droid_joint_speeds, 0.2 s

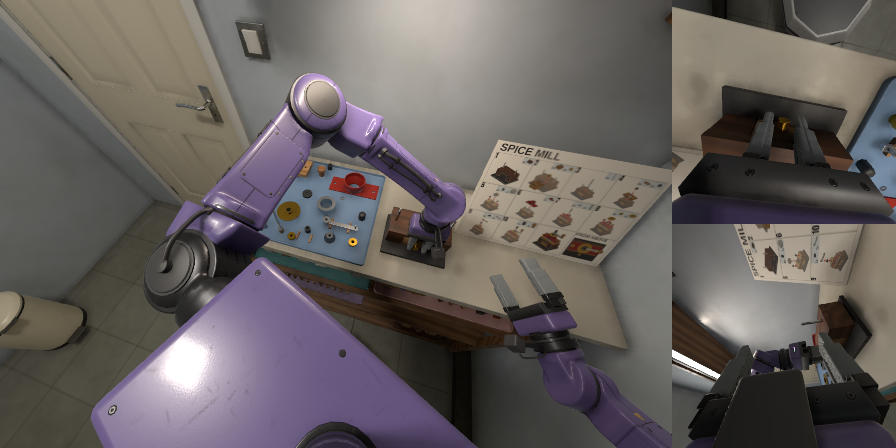R joints 102 71 39 124 96 -41 -93, 490 -147 179, 67 74 0, 0 0 -100, 94. L joints 108 15 50 92 -52 -65 106, 491 50 58, -1 -1 -100, -41 91 -1, 31. Torso joints 811. Base. Head 40 58. Camera 104 44 662, 41 34 -85, 64 -77 0

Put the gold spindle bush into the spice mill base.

[0.02, 0.01, 0.00, 0.01, -0.01, 0.02, 0.00, 0.00, 0.35, 0.14, 0.14, 0.17, 0.33, -0.32, 0.00, 0.68, -0.005, 0.000, 0.000, 0.00, 0.00, 0.00]
